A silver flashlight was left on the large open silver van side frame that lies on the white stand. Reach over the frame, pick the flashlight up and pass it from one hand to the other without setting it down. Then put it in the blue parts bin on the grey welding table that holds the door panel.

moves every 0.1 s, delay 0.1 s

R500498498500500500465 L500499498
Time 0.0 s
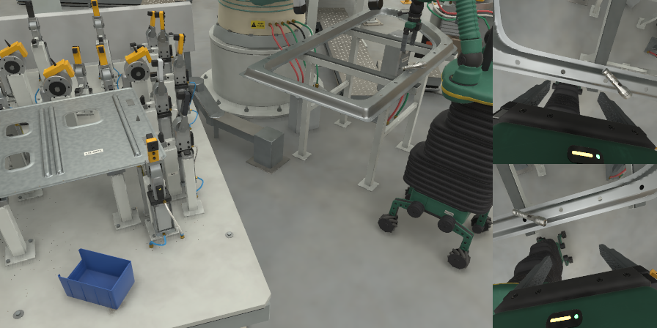C537 R815709886500600500566500575110e827625810 L726731836500600500566500575110e749635766

R495502497500497500500
R487508496500493500500
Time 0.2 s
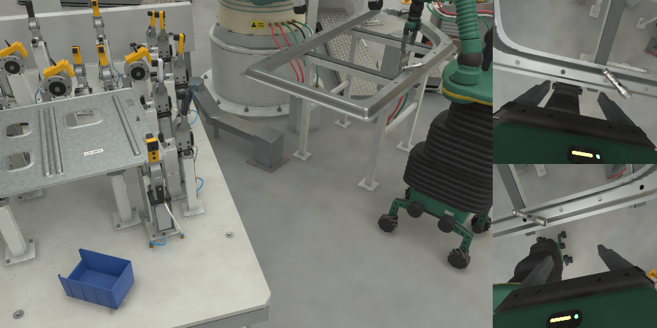C537 R814710886500600500565500576089e827625810 L726731836500600500566500575110e749635766

R477515494500489500500
R470519492500486500500
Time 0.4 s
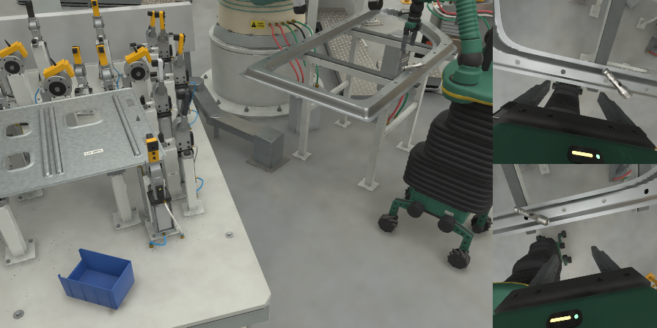C537 R809713885500600500559500581075e826626811 L726731836500600500566500575110e749635766

R467522491501484500500
R466522491501483500500
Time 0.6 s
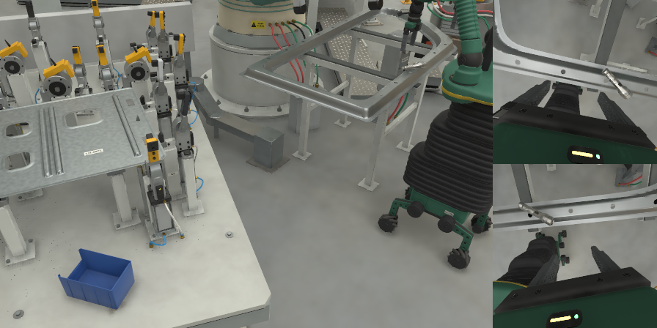C537 R802718883500600500549500587075e825626812 L726731836500600500566500575110e749635766

R466522491500482501500
R466523491500483501500
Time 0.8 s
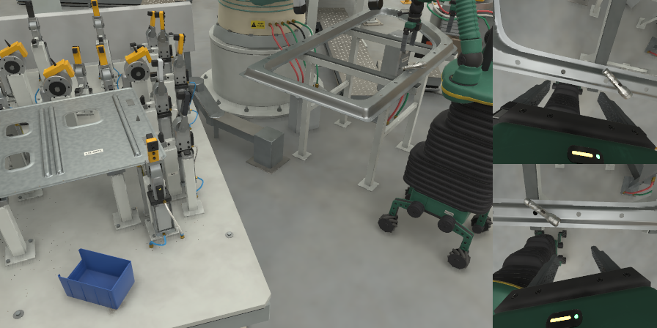C537 R795723881501600500537500593075e823626814 L725731836500600500566500575110e749635766

R466523491500483501500
R466522491500483501500 L500498499
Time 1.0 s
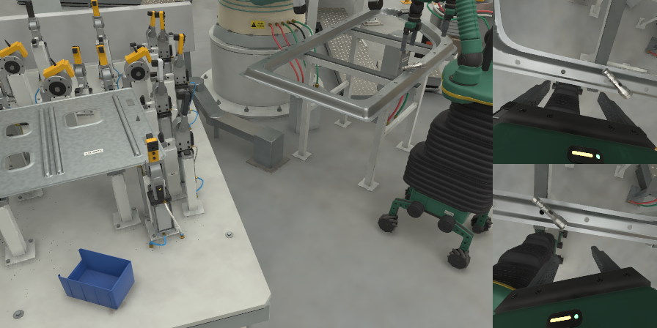C537 R788729880500600499525500597075e820627817 L726731836500600500566500575110e749635766

R466522491501483501500
R465523491501483500500
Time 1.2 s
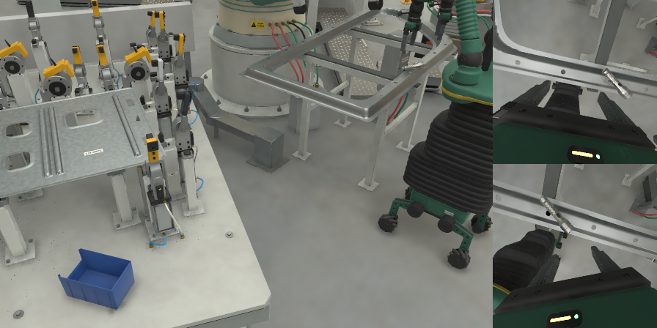C537 R780734878500600500512500599075e817627820 L725731836500600500566500575110e749635766

R465523491501483500500
R466522492500483501500
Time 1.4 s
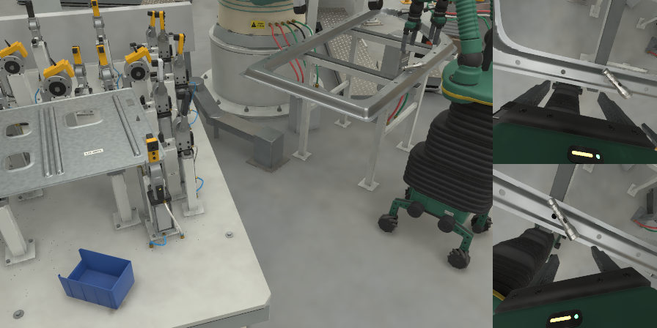C537 R773739876501600500499500600075e813629824 L726731836500600500566500575110e749635766

R467521492500483501500
R468521492501484501500
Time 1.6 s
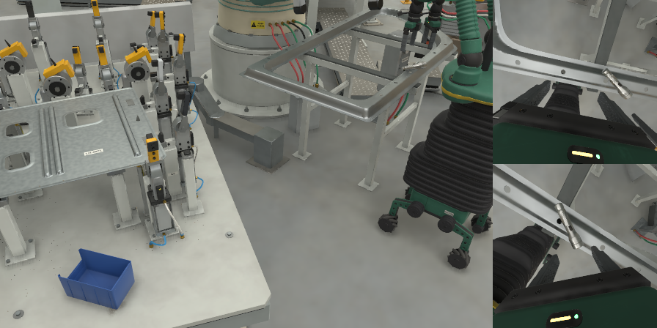C537 R766744875501600499486501599075e809631827 L725731836500600500566500575110e749635766

R473518493501487501500
R480512494500490501500
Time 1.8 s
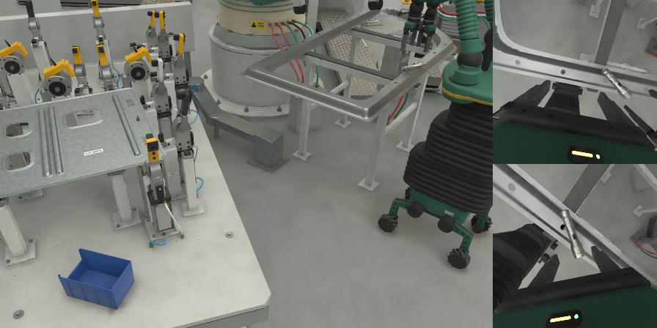C537 R760749873500600500476500597075e805633830 L725731836500600500566500575110e749635766

R489506497500494501500
R496502498
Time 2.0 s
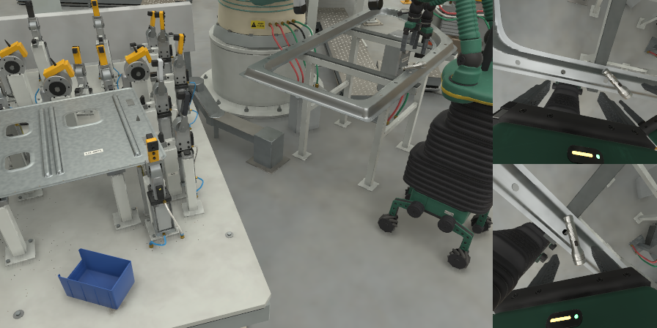C537 R757751873500600500471500596075e803634831 L725731836500600500566500575110e749635766

hold
R501498498501500500500
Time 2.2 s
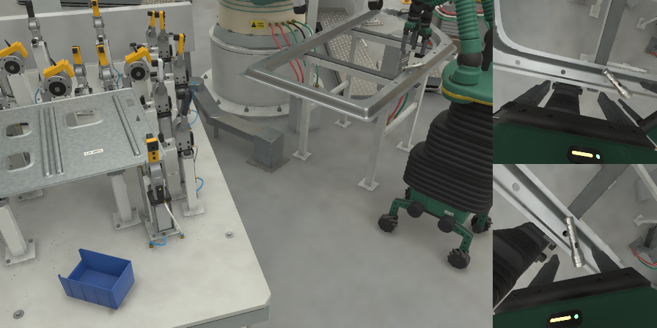C537 R757751873500600500471500596075e803634831 L725731836500600500566500575110e749635766

hold
R500498499500500500500
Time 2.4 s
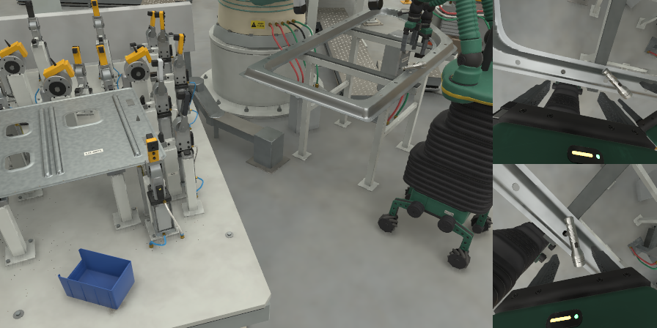C537 R757751873500600500471500596075e803634831 L726731836500600500566500575110e749635766

R497505498
R492515496
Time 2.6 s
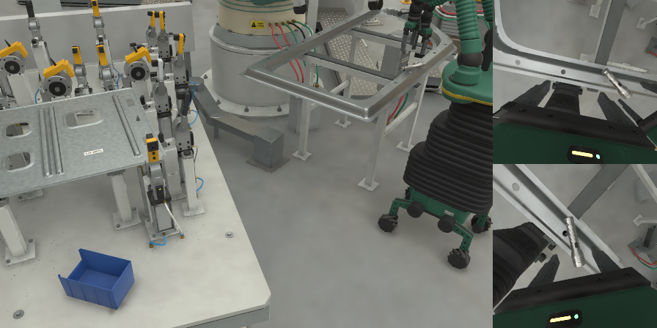C537 R756752872500600500471500596075e802635832 L726731836500600500566500575110e749635766

R487525495
R484532495
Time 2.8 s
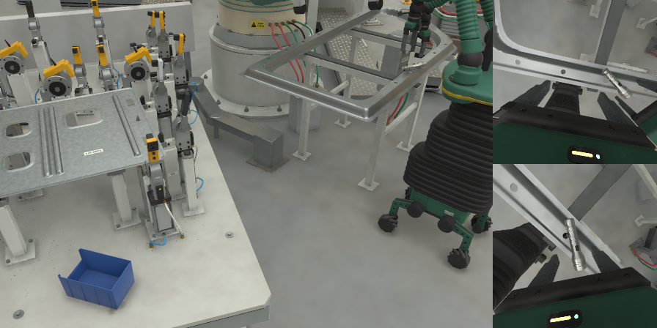C537 R754757872500600500471500596075e799637834 L726731836500600500566500575110e749635766

R486532495500499500500
R490527496
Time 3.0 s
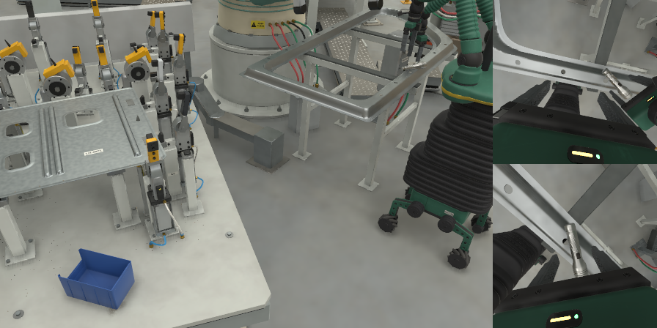C537 R750765871501600499470501596075e794641837 L725731836500600500566500575110e749635766

R495523497
R498521497
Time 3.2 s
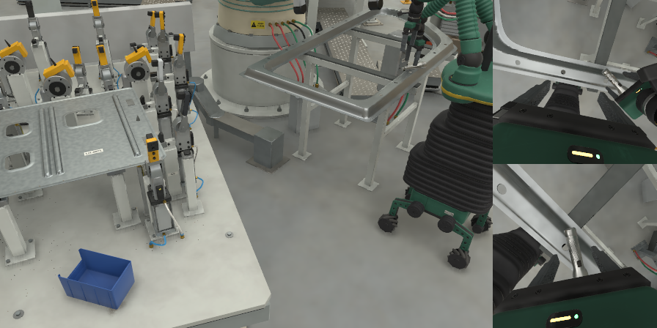C537 R749770870501600499470501595075e791644839 L725731836500600500566500575110e749635766

R499519498
R500517499
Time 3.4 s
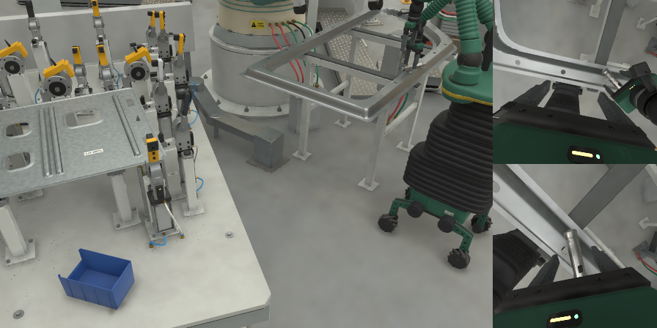C537 R749775870501600499470501595075e789646841 L726731836500600500566500575110e749635766

R500512499
hold
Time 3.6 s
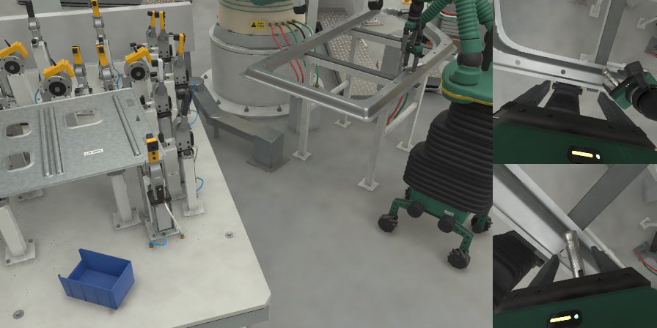C537 R749778870500600499470501595075e787648842 L725731836500600500566500575110e749635766

hold
R501498499501500500460
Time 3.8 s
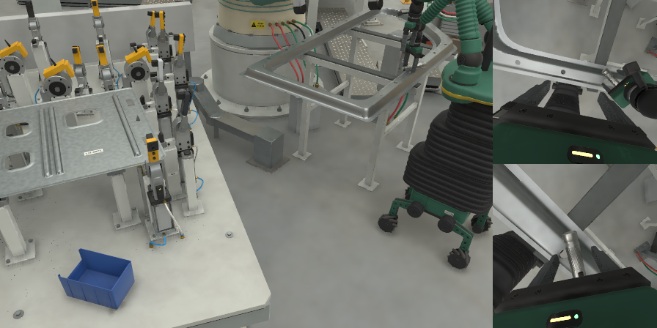C537 R749778870500600500470500595075e787648842 L725731836500600500566500575110e749635766

R500498499501500500460
R500498499500500500460
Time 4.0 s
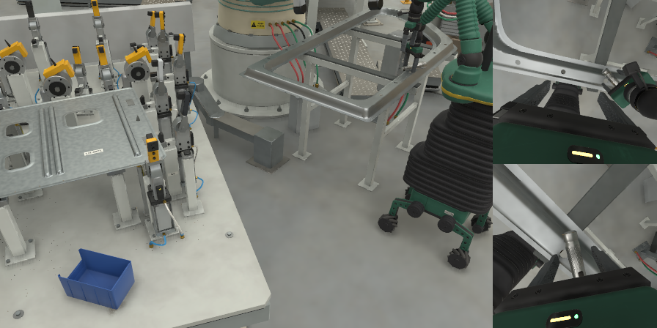C537 R749778870500600500470500595075e787648842 L726731836500600500566500575110e749635766

hold
hold
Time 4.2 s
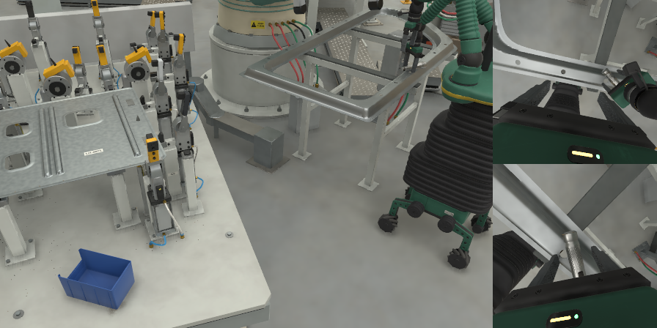C537 R749778870500600500470500595064e787648842 L725731836500600500566500575110e749635766

R500499499500500500460
R500499499500500500460
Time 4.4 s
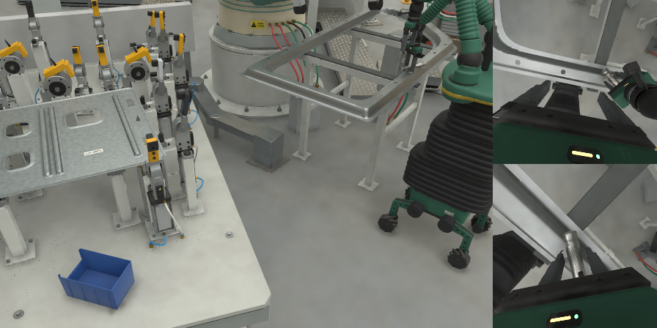C537 R749778870500600500470500595035e787648842 L725731836500600500566500575110e749635766

R500498499500500500465
hold
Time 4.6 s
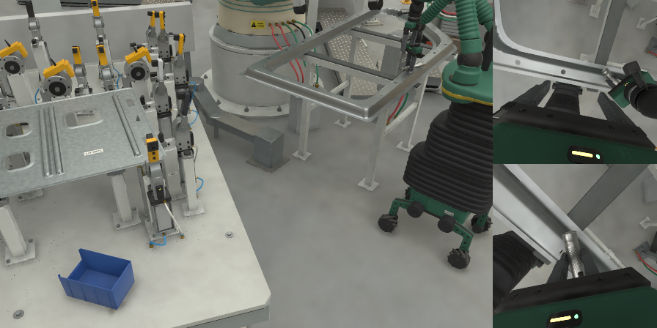C537 R749779870500600500470501595029e787648842 L725731836500600500566500575110e749635766

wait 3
R501497498
hold
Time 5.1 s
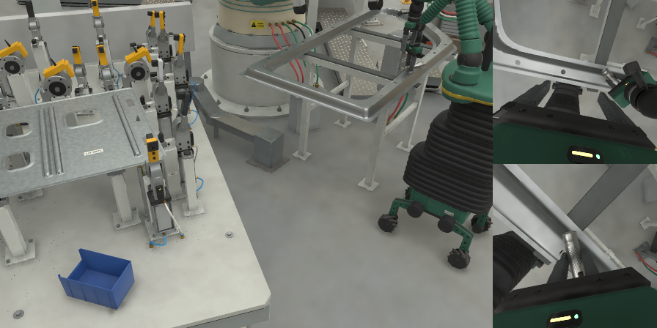C537 R749778870500600500470500595029e787648842 L725731836500600500566500575110e749635766

R501497498
R500497498
hold
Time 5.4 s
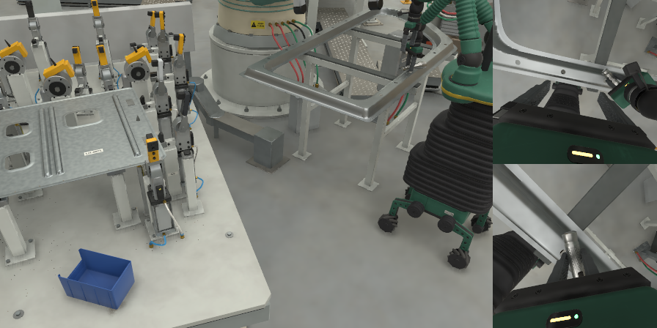C537 R749778870500600500470500595029e787647842 L725731836500600500566500575110e749635766

hold
R501484499 L501498496503500499470
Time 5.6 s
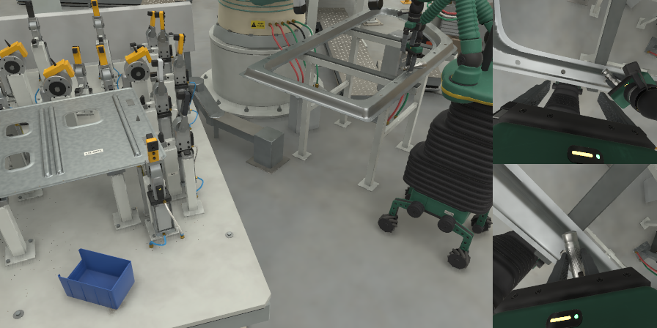C537 R749778870500600500470500595029e787647842 L725731836500600500566500575110e749635766

R501471499500501500500 L503497494505500497500
R501467496496505501500 L504496491507499495500
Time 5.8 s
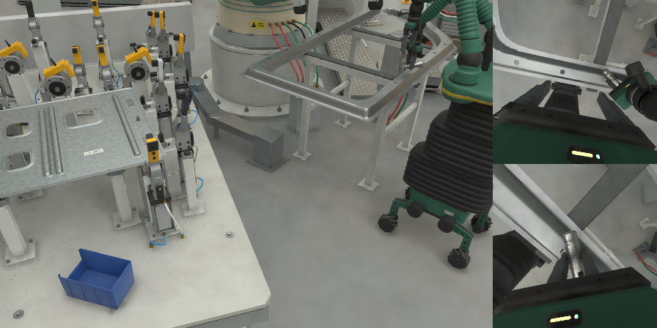C537 R749773870500600500471500596029e790644840 L726731836502600503566496575093e749634764

R500470494492510502500 L505496489509499494500
R498473495489513502500 L504495489510499494500
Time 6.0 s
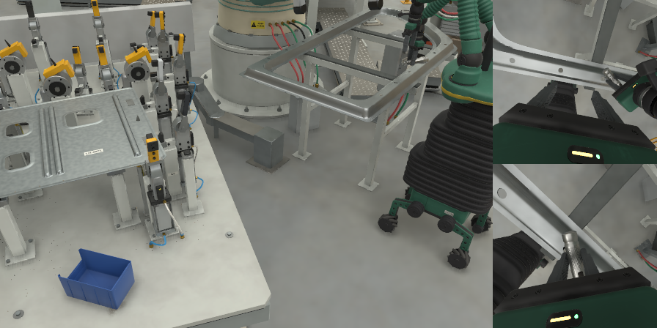C537 R749766869498600494477505597029e794642840 L727730834506599510565489575080e749632759

R496474495488514502500 L504495489511499494500
R493476492488514503500 L504495490511499493500
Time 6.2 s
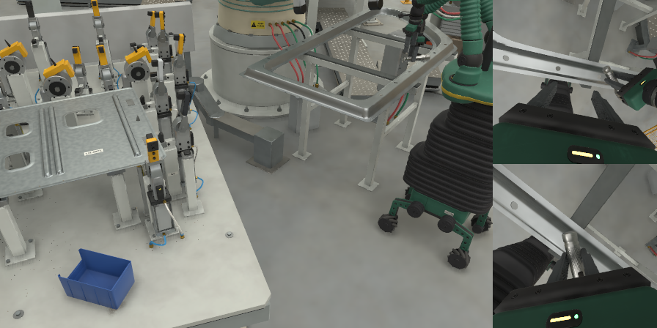C537 R748761868496599486488513598029e796641841 L728729832510598518564480574080e750630754

R490479488488514503500 L504495489510499493500
R487481484488514503500 L505494488510500493500
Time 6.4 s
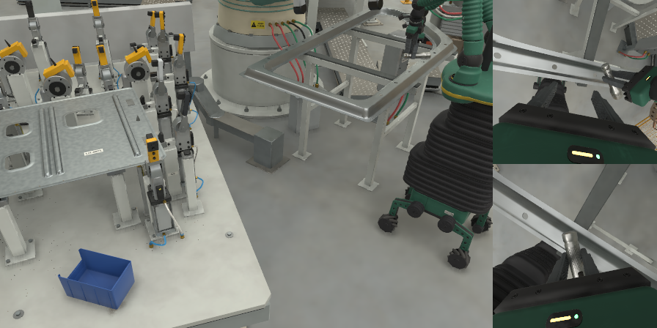C537 R746757866492597478497522598029e798641841 L729729830515596525562471573080e751628750

R485483483488514503500 L505494488511500493500
R483484481488514503500 L505495489511499493500
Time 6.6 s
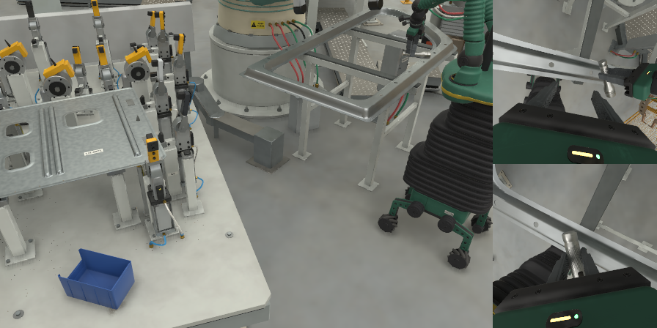C537 R743753863487595471507530595029e799641842 L730728827520592533560462570080e752627745

R483485481489514503500 L504495489510499493500
R483485482489514503500 L504494488510499493500
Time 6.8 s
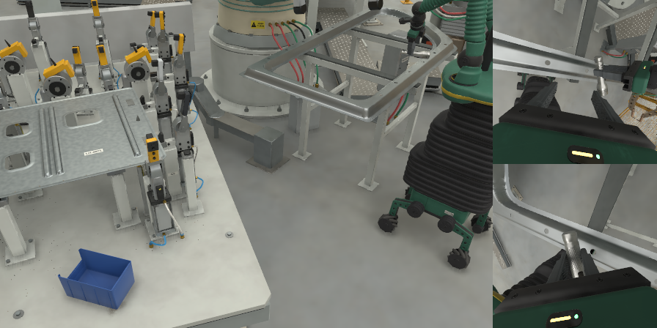C537 R739751859482592465516538591029e800641842 L731727825524588540558454567080e754627742

R482485482488513503500 L505494488510500493500
R482485481488513503500 L505494488511500493500
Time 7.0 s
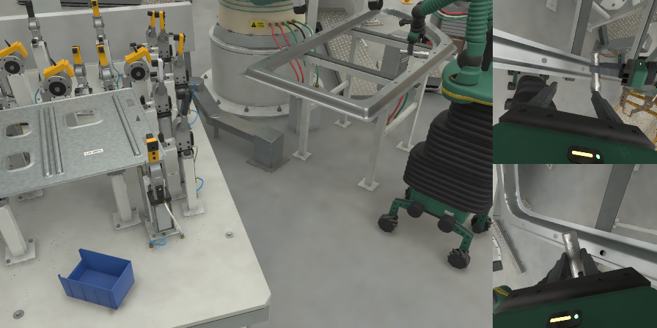C537 R735748855476588459524546585029e800641843 L732726823528584547555446564080e755626739

R483485482488514502500 L505494489510499493500
R483484482488514502500 L504494490509499493500
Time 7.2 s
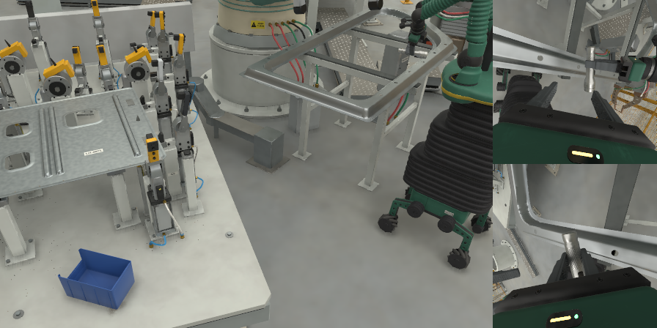C537 R731745851471584454532554578029e801641843 L733725821531578554552438559080e756626738

R482484482489514503500 L503495491508500494500
R483484483489514503500 L503496493507500496500
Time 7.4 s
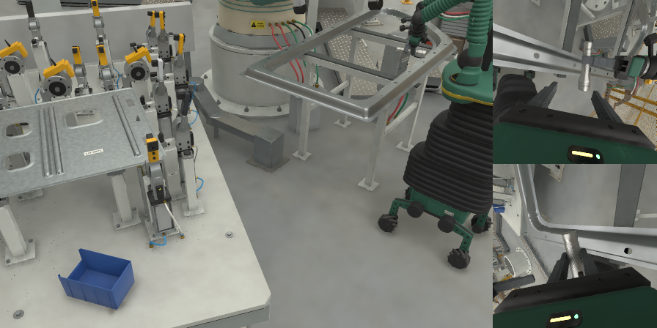C537 R727742847464579451539561569029e801640842 L733724819534573559549433556080e755626737

R485485485489512503500 L502497495505500498500
R488488488491510502500 L502497497502500499500
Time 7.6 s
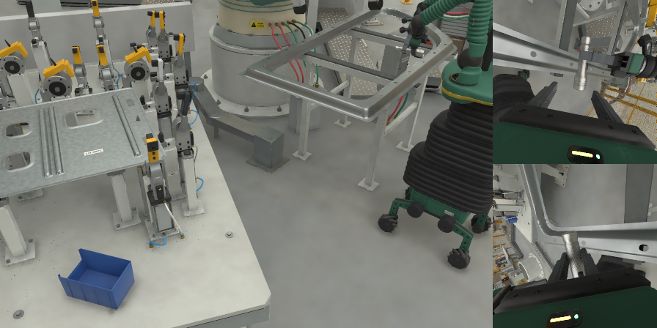C537 R724739844458574448544567560029e802640842 L733723818536570562548430553080e755626736

R492491491494507502500
R496494495497504501500
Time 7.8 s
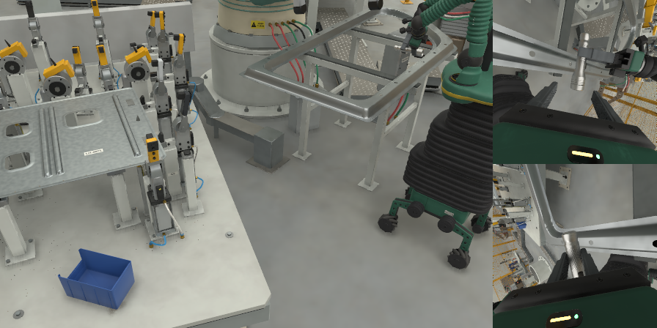C537 R722737842454572448547570554029e803639842 L734723818536570562547429553080e756626736

hold
hold
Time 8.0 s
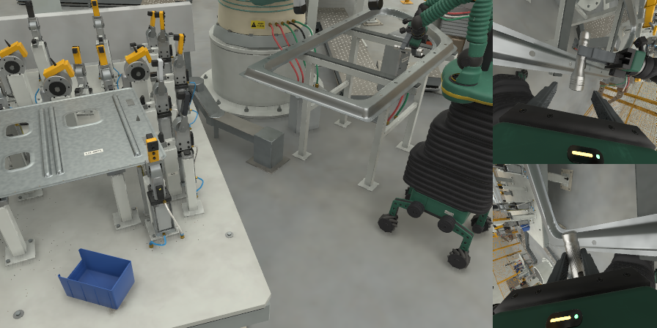C537 R721737842453571448547570553029e803639842 L734723818536570562547429553080e756626736

R501499499
hold
hold
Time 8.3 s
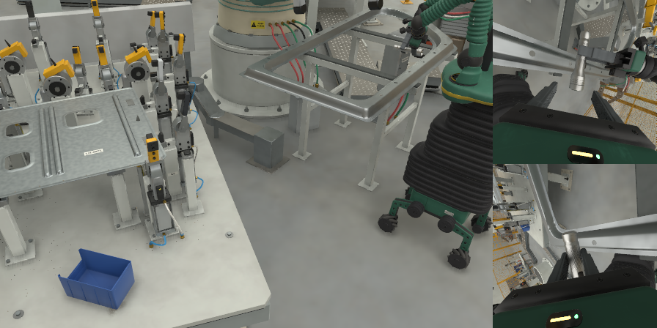C537 R721737842453571448547570553029e803639842 L734723818536570562547429553080e756626736

L501498498
R501499498 L502498497
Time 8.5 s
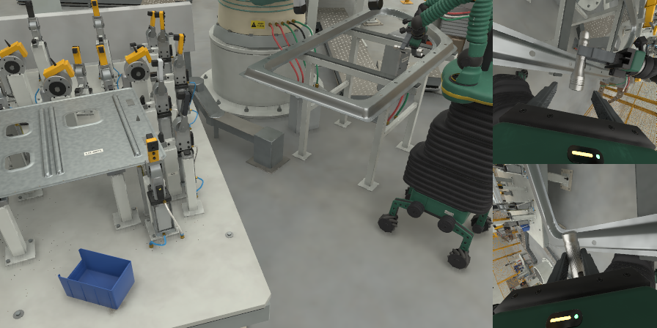C537 R721737842453571448547570553029e803639842 L734723818536570562547429553080e756626736

hold
hold
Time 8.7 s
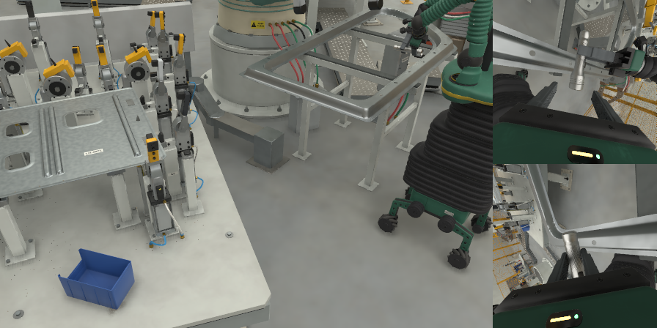C537 R721737842453571447547570553029e803639842 L734723818536570562547429553080e756626736

hold
L504505506499499499500
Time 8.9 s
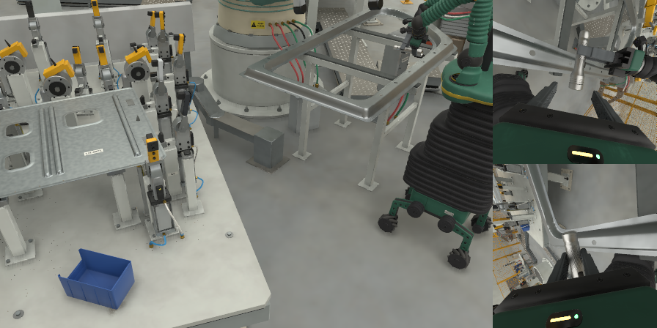C537 R721737842453571448547570553029e803639842 L734723818536570562547429553080e756626736

L509512513498498498500
R501498500 L512516518498497498500
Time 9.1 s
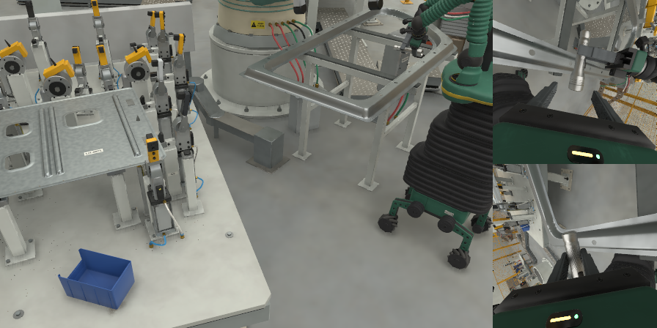C537 R721737842453571448547570553029e803639842 L735726821536570561545429554080e754626738

L512518519498496498500
L511517517
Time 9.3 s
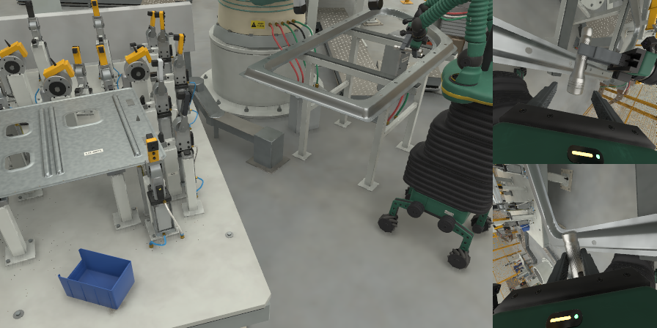C537 R721737842453571448547570553029e803639842 L738730825536571561543430557080e752627742

L510514514
L508512511500499500500
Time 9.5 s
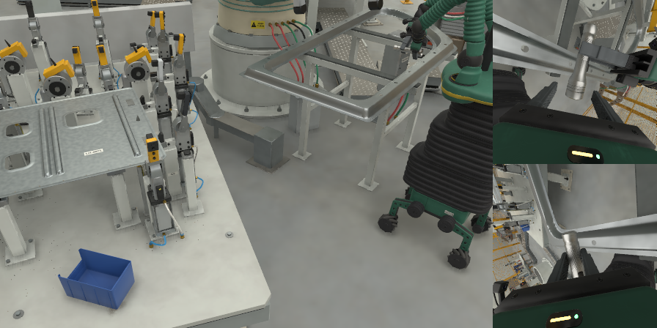C537 R721737842453571448547570553029e803639842 L740733828536571561542430557080e749628745

L506510508
L504505504
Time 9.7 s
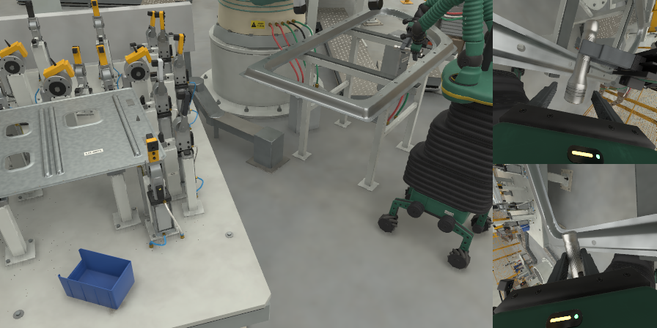C537 R721737842453571448547570553029e803639842 L741736831536571561541430558080e748628747

hold
hold
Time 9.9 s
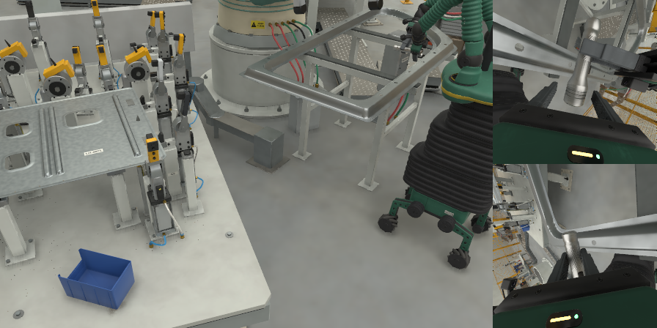C537 R721737842453571448547570553029e803639842 L741737831535571561541430558080e748629748

L501498499501500500460
L501499499501500500460
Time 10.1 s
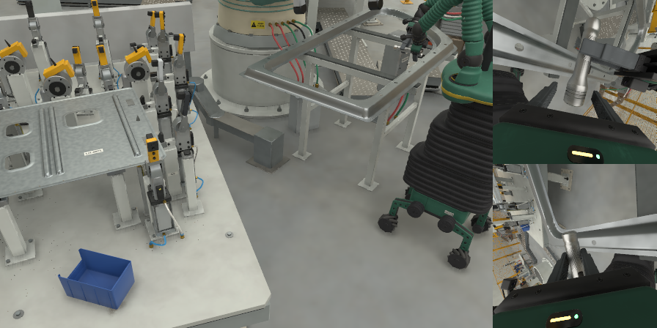C537 R721737842453571448547570553029e803639842 L741736831535571561541429557073e748629748

L501499499500500500460
L500499499500500500460
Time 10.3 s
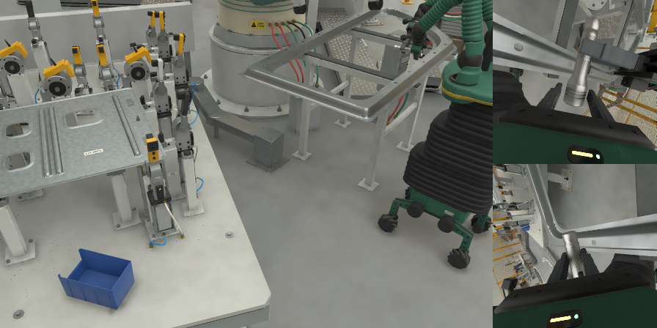C537 R721737842453571448547570553029e803639842 L741737831535571561541429558044e748629748

L500498499500500500460
L500498498500500500490
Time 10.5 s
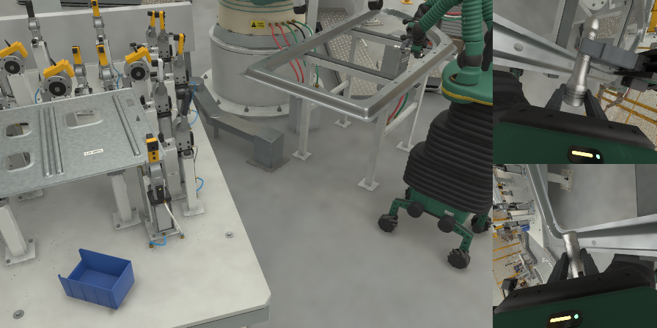C537 R721737842453571448547570553029e803639842 L741736831536571561541429557042e747629748

L500499498500500500490
L500499498500500500490
hold
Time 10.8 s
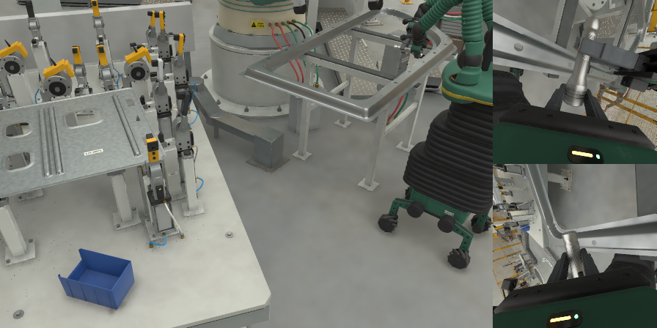C537 R721737842453571448547570553029e803639842 L741737831536571561542429557041e747629748

hold
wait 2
R501498499500499500536
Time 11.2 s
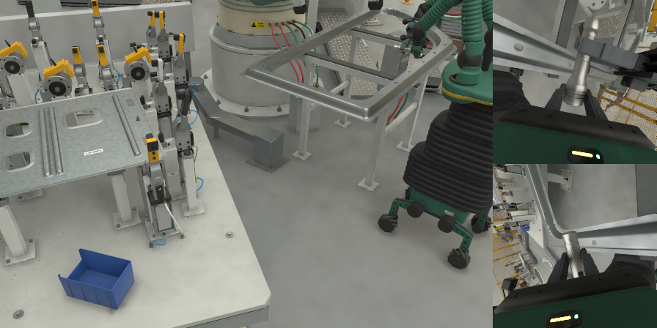C537 R721737842453571448547570553029e803639842 L741737831536571561542429557041e747629748

hold
L501498499
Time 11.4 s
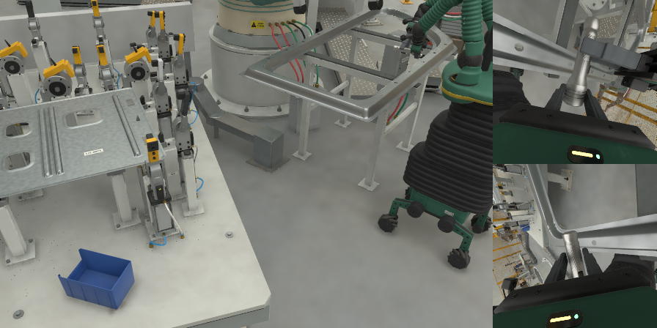C537 R721737842453571447547570553050e803639842 L741737831536571561541429558041e747629748

hold
hold
